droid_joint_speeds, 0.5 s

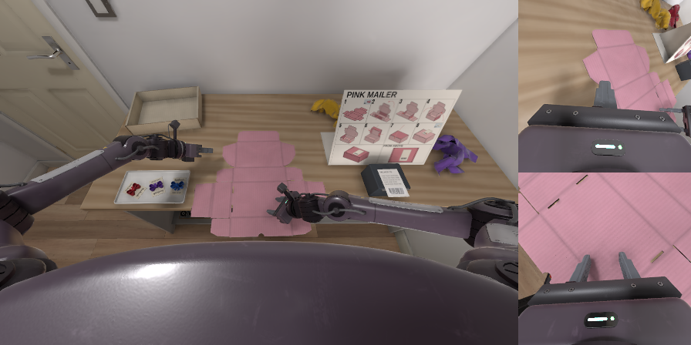R joints 40 54 -92 114 -16 -31 58, 362 -59 866, 33 45 -83, 81 -59 0, 52. L joints 45 59 -70 86 -28 11 87, 574 208 948, 44 -62 -64, -44 -78 45, 0. Torso joints 858. Base. Head 0 60. Camera 122 2 1552, 50 0 -87, 0 -100 0

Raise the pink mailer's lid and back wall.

[-0.25, -0.02, -0.27, -0.04, 1.12, -0.02, -0.91, 0.52, 0.32, -0.35, -0.09, -0.76, -0.26, 0.78, -0.05, 1.00, 0.002, 0.000, 0.000, 0.000, 0.00, 0.00]
